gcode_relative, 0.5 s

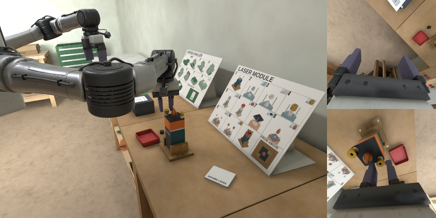R 435 -492 180, 0 0 -100, -74 67 0, 26. L 441 -80 330, 0 0 -100, 0 -100 0, 94. Base. Camera -128 -963 495, 69 60 -40, 63 -77 -6

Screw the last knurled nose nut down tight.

T1 G91 G1 X-14.3 Y1.8 Z0.0 A0.0 B0.0 C60.8 S21.9
